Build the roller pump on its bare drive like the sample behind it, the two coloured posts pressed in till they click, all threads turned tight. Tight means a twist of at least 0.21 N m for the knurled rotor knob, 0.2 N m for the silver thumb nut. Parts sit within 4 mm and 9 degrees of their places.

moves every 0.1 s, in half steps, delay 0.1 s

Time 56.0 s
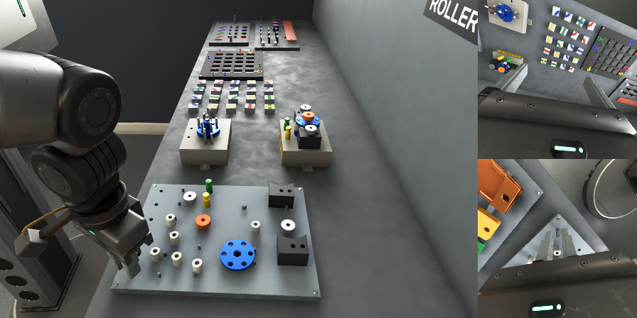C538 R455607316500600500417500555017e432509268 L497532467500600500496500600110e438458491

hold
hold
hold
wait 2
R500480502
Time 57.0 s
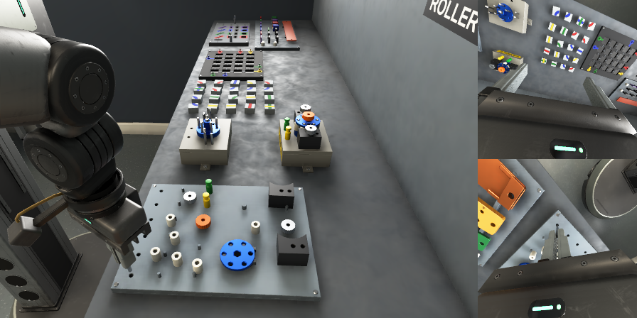C538 R455601317500600501417500555005e431505268 L497532467500600500496500600110e438458491

R526426588e553436571
R529442601
R532452608500500500500
R533462612
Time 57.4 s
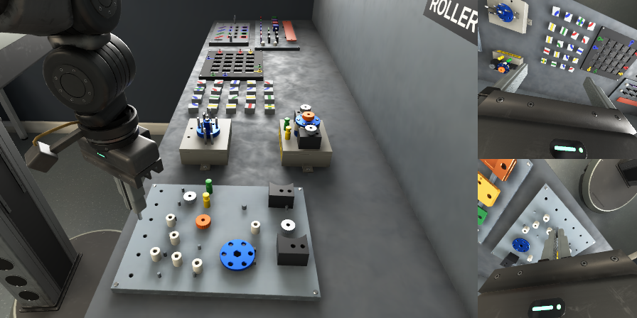C538 R460586333500600500417500555005e441493281 L497532467500600500496500600110e438458491

R533470612
R533476616e551476606
R533482616e544480608
R534486617
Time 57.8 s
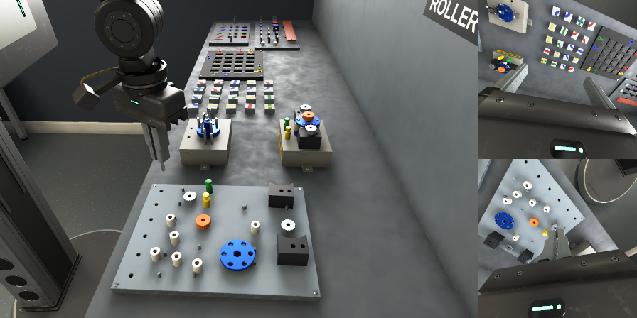C538 R466580355500600500417500555005e452487301 L497532467500600500496500600110e438458491

R533490614
R533494616
R533498614
R534500619e516502617
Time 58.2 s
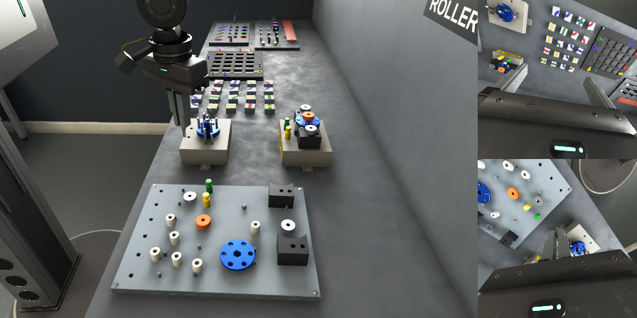C538 R472577375500600500417500555005e459486322 L497532467500600500496500600110e438458491

R534500617
R533504616
R532512608
R525540582
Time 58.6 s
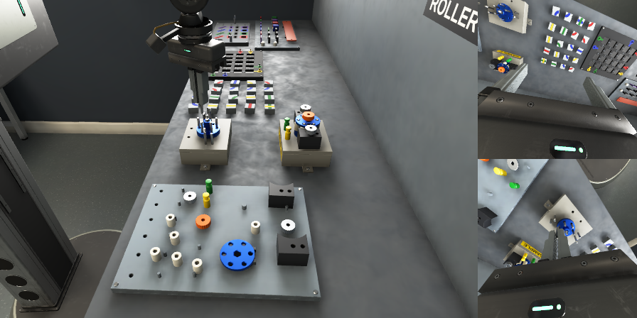C538 R479578401499600500417500555005e461488346 L497532467500600500496500600110e438458491

R515568548
R507574518
R504558503
R500532498e502514500
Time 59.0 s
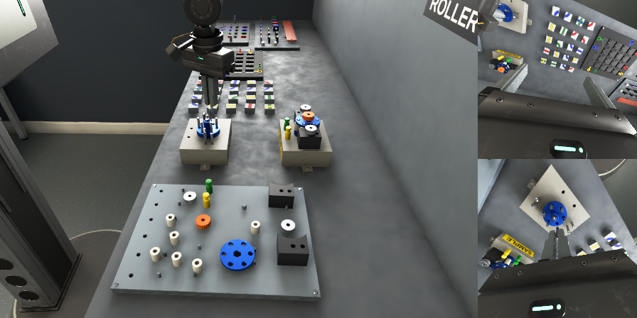C538 R482586413500600500417500555005e462497359 L496532467500600500496500600110e438458491

Re500502502
hold
hold
hold
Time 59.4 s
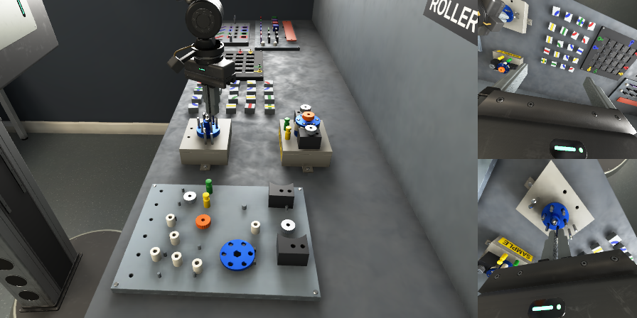C538 R482592413500600500417500555005e462499360 L496532467500600500496500600110e438458491

R500506500
R498514500
R498518500
R500516500
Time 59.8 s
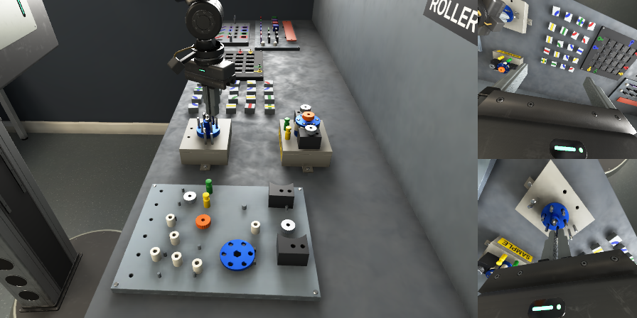C538 R482593413500600500417500555005e462499360 L497532467500600500496500600110e438458491

R500510500
hold
hold
hold
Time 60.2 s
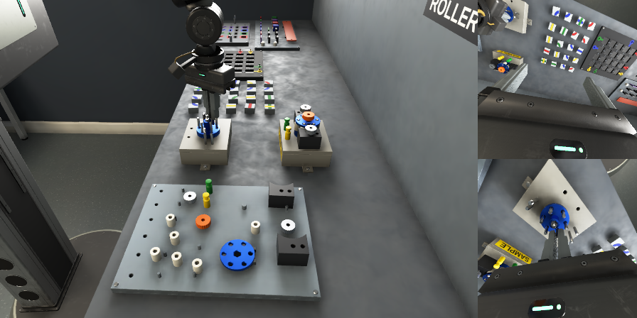C538 R482596413500600500417500555005e462501360 L497532467500600500496500600110e438458491

R500500500500500500510
R500500500500500500507
hold
hold
hold
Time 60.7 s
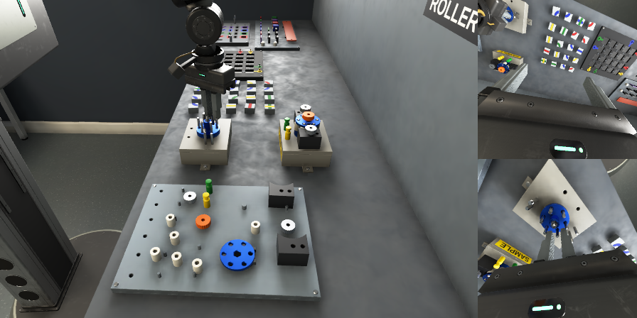C538 R482596413500600500417500555015e462501360 L497532467500600500496500600110e438458491

hold
hold
hold
hold
